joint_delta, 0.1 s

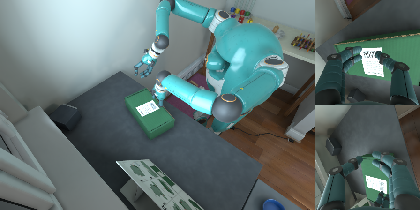R joints 109 56 -93 111 64 -70 -104, 552 -121 186, 56 -4 -83, -82 -20 -54, 22, tips 0 -20 146, 12 19 146, -12 19 147. L joints 97 53 -86 100 99 -58 -19, 484 48 123, 6 -33 -94, -9 94 -33, 32, tips 0 28 147, 12 -21 146, -12 -21 146. Torso joints 469. Base. Camera 632 664 838, -15 -62 -77, -97 23 1

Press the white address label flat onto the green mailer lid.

R501500500501500499500500t500500500i500500500m500500500 L531576480584477489538499t500497498i500499500m500498500 B500500500
